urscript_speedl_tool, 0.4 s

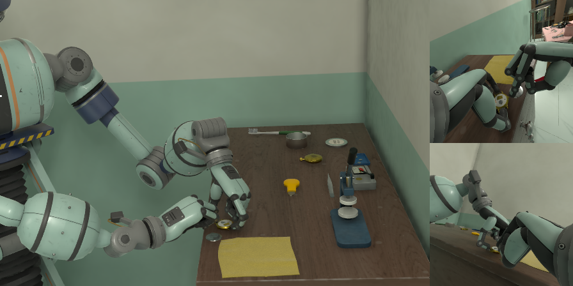R -51 646 1256, 55 57 61, 69 -72 6, 0, tips 21 45 80, 17 48 125, 6 44 75, -10 40 66. L -19 675 1273, -18 97 -16, -67 -1 74, 27, tips 16 -19 107, 16 -76 108, 6 -45 63, -11 -43 56. Camera 680, -2 35 94, 100 6 0

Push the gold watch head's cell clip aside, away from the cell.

speedl(in_tool([0.006, 0.004, 0.021, 0.00, 0.00, 0.00]), a=5) # right
rq_move(255) # right
set_thumb([0.000, 0.000, 0.000]) # right
set_index([0.000, 0.000, 0.000]) # right
set_middle([0.000, 0.000, 0.000]) # right
set_ring([0.000, 0.000, 0.000]) # right
speedl(in_tool([0.000, 0.000, 0.000, 0.00, 0.00, 0.00]), a=5) # left
rq_move(223) # left
set_thumb([0.000, 0.000, 0.000]) # left
set_index([0.000, 0.000, 0.000]) # left
set_middle([0.000, 0.000, 0.000]) # left
set_ring([0.000, 0.000, 0.000]) # left
